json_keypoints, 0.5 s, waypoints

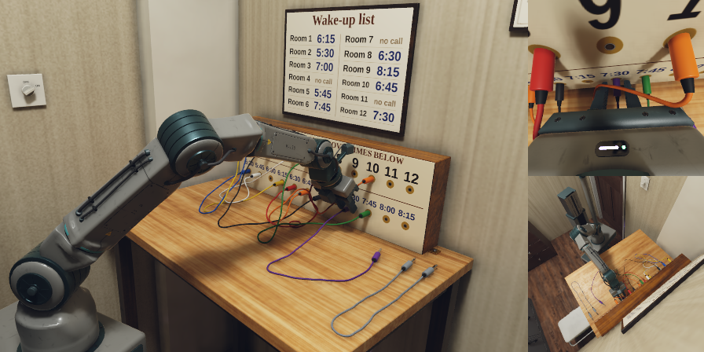R 669 -389 68, 61 -20 -77, -32 -95 0, 29. Camera -380 -719 497, 83 47 -31, 49 -87 2
{"arm": {"points": [595.9, -364.4, 159.6, 676.7, -365.8, 67.6, 661.4, -411.9, 67.7]}}

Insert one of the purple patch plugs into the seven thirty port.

{"arm": {"points": [536.7, -350.4, 216.5, 617.6, -351.1, 124.6, 602.8, -397.5, 124.8]}}
